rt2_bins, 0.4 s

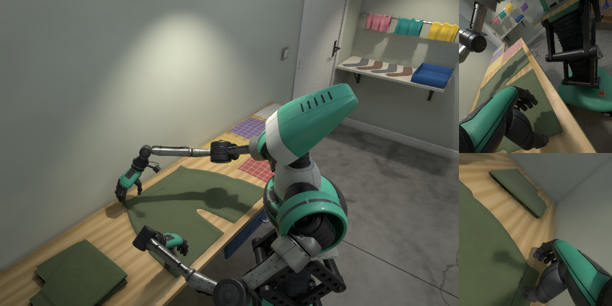R 663 -305 924, 6 -7 -100, 73 68 0, 62, tips 15 8 125, 21 85 126, 4 86 125, -12 86 122, -27 88 109. L 447 49 917, -1 1 -100, 65 76 0, 62, tips 15 -9 125, 21 -85 126, 4 -85 125, -12 -86 122, -27 -88 110. Base. Camera 328 860 1924, -7 -83 -56, -100 8 1

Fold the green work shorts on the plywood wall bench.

0 129 127 112 128 128 128 89 128 128 128 128 128 128 128 128 128 128 128 128 128 128 128 128 128 113 128 128 128 90 128 128 128 128 128 128 128 128 128 128 128 128 128 128 128 128 128 128
